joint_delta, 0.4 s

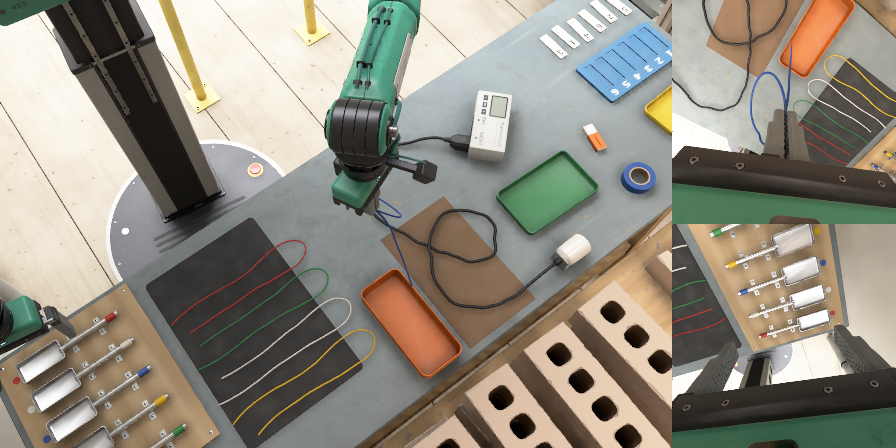R joints 20 42 -33 111 47 -101 38, 487 -295 253, 0 0 -100, 0 -100 0, 110. L joints 27 35 -35 108 41 -105 70, 535 259 284, 8 4 -100, 51 -86 1, 2. Torso joints 946. Base. Camera 947 32 1252, -38 16 -91, 46 89 -4

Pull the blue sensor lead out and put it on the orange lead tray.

L478477475463462546502498 B500500500
